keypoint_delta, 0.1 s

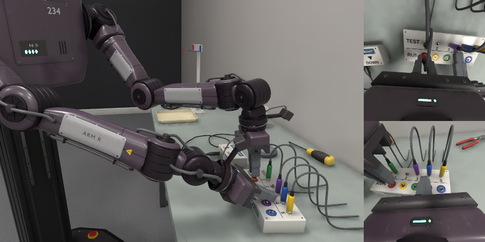R 207 350 504, 87 47 16, 19 -1 -98, 0. L 194 334 596, 12 99 0, 1 0 -100, 12. Camera 399, 0 31 95, 100 0 0

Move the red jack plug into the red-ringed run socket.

R494522499491515504492515495 L502500499500500483499500517
